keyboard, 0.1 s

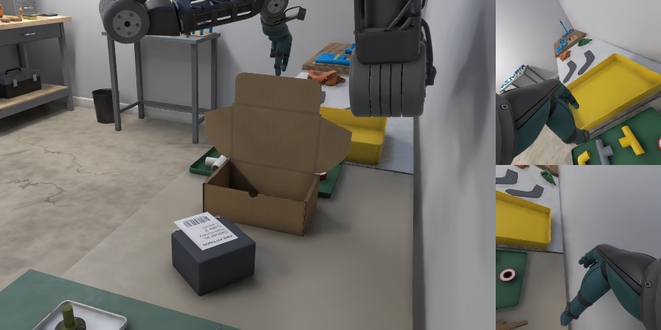R 341 224 977, -12 99 -7, 78 14 61, 96, tips 15 -12 123, 21 106 124, 4 106 125, -13 107 122. L 103 252 1251, 0 100 0, -30 0 -95, 33, tips 15 -14 124, 15 -80 125, 6 -44 74, -10 -40 66. Base. Camera 1330, 2 40 91, 100 -4 0

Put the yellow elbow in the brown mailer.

L> a7 f9 w1 q4 z3
